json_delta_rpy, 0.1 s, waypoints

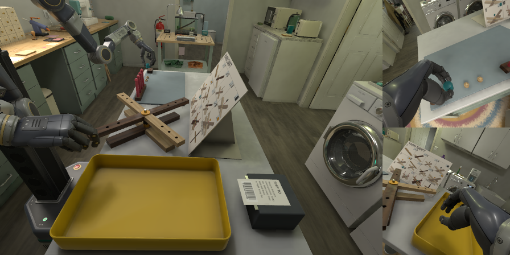R 386 -353 953, 39 34 -86, 88 13 45, 12, tips 15 33 124, 24 60 126, 6 60 125, -10 40 66, -21 39 60. L 388 509 878, 0 -34 -94, -100 0 0, 19, tips 15 -29 124, 24 -62 125, 6 -63 125, -10 -43 56, -22 -42 51. Base. Camera 615 -716 1276, 6 81 -58, 100 -2 6

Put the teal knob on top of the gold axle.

{"right": {"position": {"x": 0.0, "y": -0.6, "z": -0.2}, "rotation": {"roll": -0.1, "pitch": -0.1, "yaw": 0.2}, "thumb": {"thumb_x": 0.2, "thumb_y": 0.2, "thumb_z": 0.0}, "index": {"index_x": -0.6, "index_y": 0.4, "index_z": -0.6}, "middle": {"middle_x": 0.0, "middle_y": -0.2, "middle_z": -0.2}, "ring": {"ring_x": -0.1, "ring_y": 0.2, "ring_z": 0.4}, "little": {"little_x": 0.3, "little_y": 0.1, "little_z": 0.3}}, "left": {"position": {"x": 0.9, "y": -4.5, "z": 30.3}, "grip": 0.05, "thumb": {"thumb_x": 3.0, "thumb_y": -24.1, "thumb_z": -8.1}, "index": {"index_x": -1.7, "index_y": 12.3, "index_z": -3.8}, "middle": {"middle_x": -0.3, "middle_y": 12.0, "middle_z": -5.1}, "ring": {"ring_x": -0.1, "ring_y": -0.2, "ring_z": -0.2}, "little": {"little_x": 0.6, "little_y": 0.7, "little_z": 0.3}}, "base": {"forward": -0.2, "left": 0.2, "turn_left": 0.0}}
